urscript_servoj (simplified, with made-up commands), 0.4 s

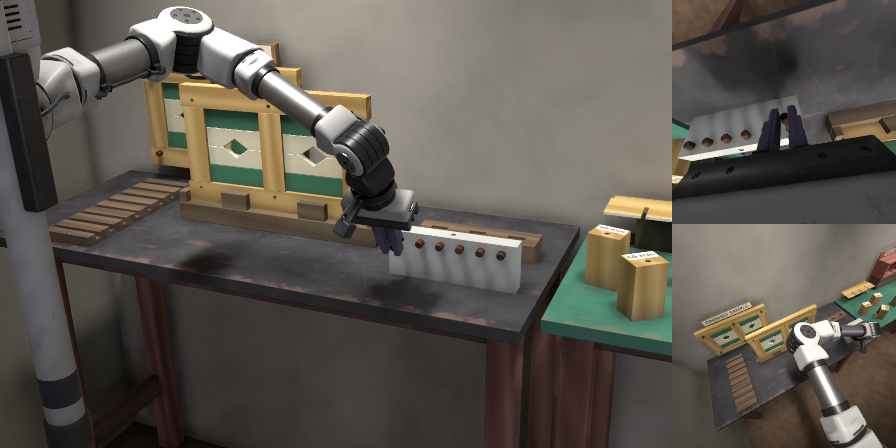R joints 1 98 112 104 114 75 68, 662 -372 71, 46 0 -89, 0 100 0, 11. Torso joints 672. Base. Camera -528 -890 630, 82 43 -37, 45 -89 -4
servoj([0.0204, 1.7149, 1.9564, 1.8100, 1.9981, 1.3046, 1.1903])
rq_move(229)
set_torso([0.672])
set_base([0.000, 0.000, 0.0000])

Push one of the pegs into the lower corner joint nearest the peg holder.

servoj([-0.0734, 1.7394, 1.9372, 1.9167, 1.9882, 1.3141, 1.1824])
rq_move(255)
